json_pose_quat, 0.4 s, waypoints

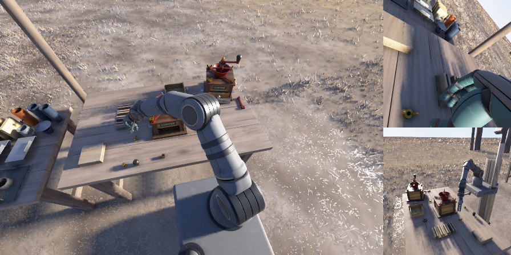R 516 361 896, 2 1 -100, 65 76 2, 30, tips 13 18 104, 18 60 105, 3 61 105. Base. Head -11 54. Camera 11 145 1526, 57 -12 -81, -20 -98 0
{"arm": {"position": [0.516, 0.361, 0.896], "rotation": [0.007, 0.347, 0.938, 0.007], "gripper": 0.030, "thumb": [0.013, 0.018, 0.104], "index": [0.018, 0.060, 0.105], "middle": [0.003, 0.061, 0.105]}, "base": [0.000, 0.000, 0.000], "head": [-0.200, 0.948]}

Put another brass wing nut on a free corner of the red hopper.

{"arm": {"position": [0.515, 0.380, 0.812], "rotation": [0.003, 0.297, 0.955, 0.015], "thumb": [0.013, 0.019, 0.104], "index": [0.018, 0.059, 0.105], "middle": [0.003, 0.060, 0.105]}, "head": [-0.200, 0.945]}
